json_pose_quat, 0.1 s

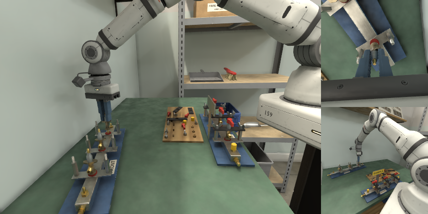R 698 -226 102, 0 0 -100, 82 -57 0, 12. Base. Camera 643 373 320, -23 -92 -31, -97 25 -3
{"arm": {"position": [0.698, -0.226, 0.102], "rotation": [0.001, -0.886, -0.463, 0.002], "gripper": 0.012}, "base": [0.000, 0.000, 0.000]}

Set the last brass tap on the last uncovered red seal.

{"arm": {"position": [0.698, -0.226, 0.097], "rotation": [0.001, -0.884, -0.467, 0.002], "gripper": 0.000}}
